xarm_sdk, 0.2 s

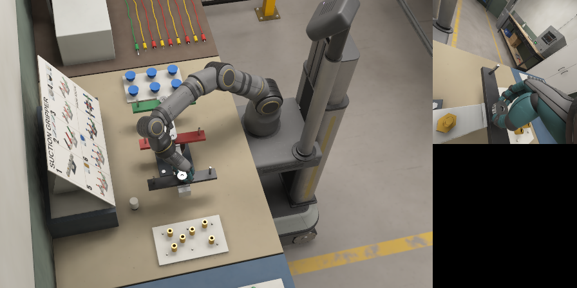R 419 280 940, 0 -1 -100, -67 74 -1, 24, tips 13 21 104, 21 56 105, 6 57 105. Base. Camera 602 1211 2491, -17 -54 -82, -97 23 5
arm.set_servo_cartesian([419.0, 280.4, 939.8, -179.7, -0.2, -137.8])
arm.set_gripper_position(248)
arm.move_thumb(12.8, 20.6, 104.2)
arm.move_index(20.6, 56.4, 105.1)
arm.move_middle(5.7, 57.0, 105.4)
base.move(0.0, 0.0, 0.0)

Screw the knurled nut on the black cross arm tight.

arm.set_servo_cartesian([419.7, 279.9, 940.3, -180.0, 0.1, -170.3])
arm.set_gripper_position(87)
arm.move_thumb(13.1, 30.0, 102.2)
arm.move_index(19.9, 52.8, 104.4)
arm.move_middle(5.4, 51.6, 103.7)
